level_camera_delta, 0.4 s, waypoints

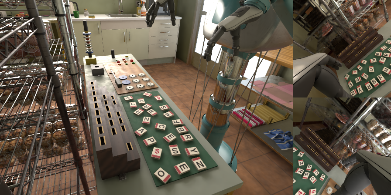R 71 114 797, 0 100 0, -93 0 -37, 96, tips 15 -12 123, 21 106 124, 4 106 125. L 242 158 519, 0 100 0, 93 0 37, 96, tips 15 12 123, 21 -106 124, 4 -106 125. Base. Camera 501, 1 53 85, 100 -3 0

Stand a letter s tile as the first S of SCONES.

R500500499500500500500 L500500500500500500500 B593552486
